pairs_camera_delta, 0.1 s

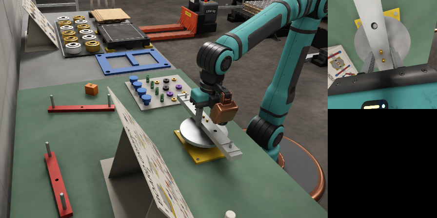R 139 40 950, -4 84 54, 93 -17 34, 40. Base. Camera 632, 4 -84 -54

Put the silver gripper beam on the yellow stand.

position x=+0 y=-1 z=-1 rotation rx=+0.1 ry=+0.0 rz=+0.0 grip=-10 | base forward=+0 left=+0 turn_left=+0.0
